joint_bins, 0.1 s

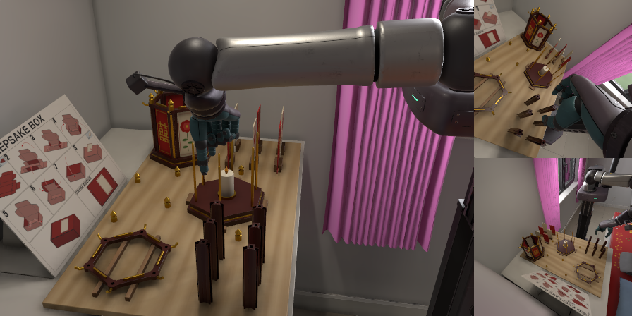R joints -72 88 -83 75 50 85 93, 531 207 307, 0 0 -100, -2 -100 0, 34, tips 15 13 125, 15 81 125, 6 43 74, -10 40 66, -21 39 60. Torso joints 969. Base. Camera 382 906 696, 12 -87 -48, -99 -13 0

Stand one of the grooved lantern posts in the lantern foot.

128 130 130 128 130 126 129 62 128 126 128 128 130 128 128 128 128 128 128 128 128 128 128 128 128 128 128
